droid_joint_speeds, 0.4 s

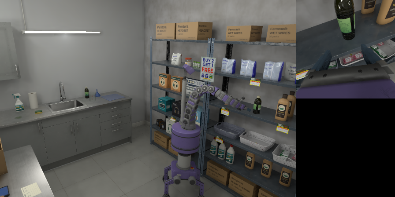R joints 41 4 -7 25 -96 -22 -102, 612 -121 1224, 79 43 -44, 47 -88 -2, 94. Torso joints 30. Base. Camera -312 -2328 2003, -6 95 -30, 100 6 0

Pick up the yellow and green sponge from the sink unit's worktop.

[0.00, -0.17, -0.26, 0.07, -0.12, 0.04, 0.46, 0.00, -0.001, 0.000, 0.000, 0.000]
